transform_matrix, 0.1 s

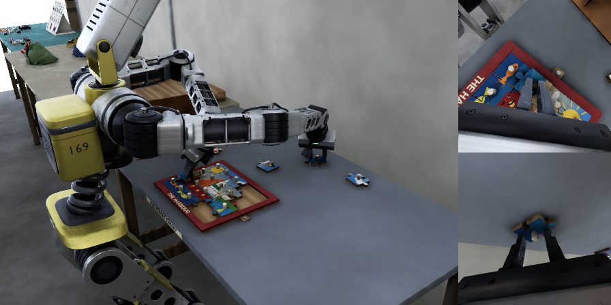R 671 -113 826, 38 32 -87, -64 77 0, 34. L 260 28 843, -23 47 -85, 89 45 0, 10. Base. Camera -243 -1065 1486, 46 77 -44, 85 -53 -4
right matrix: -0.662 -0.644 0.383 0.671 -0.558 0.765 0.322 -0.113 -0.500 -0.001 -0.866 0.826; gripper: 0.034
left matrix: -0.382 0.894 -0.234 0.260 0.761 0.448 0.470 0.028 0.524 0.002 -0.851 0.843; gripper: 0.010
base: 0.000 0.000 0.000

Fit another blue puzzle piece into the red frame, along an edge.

right matrix: -0.662 -0.644 0.383 0.671 -0.558 0.765 0.322 -0.113 -0.501 -0.001 -0.866 0.826
left matrix: -0.392 0.888 -0.240 0.260 0.756 0.460 0.466 0.030 0.524 0.002 -0.851 0.841; gripper: 0.000
